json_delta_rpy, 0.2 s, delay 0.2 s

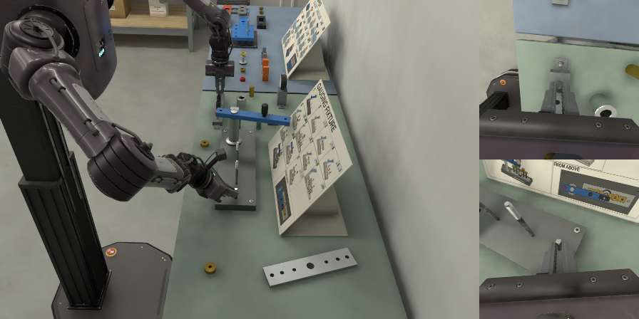R 455 -81 913, 61 35 -71, 49 -87 -1, 9. L 392 515 905, -1 0 -100, 100 -1 -1, 8. Base. Camera 465 -946 1754, 1 77 -64, 100 1 3

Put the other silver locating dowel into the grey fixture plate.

{"right": {"position": {"x": -0.2, "y": 0.1, "z": -4.1}, "grip": 0.00}, "left": {"grip": 0.00}}
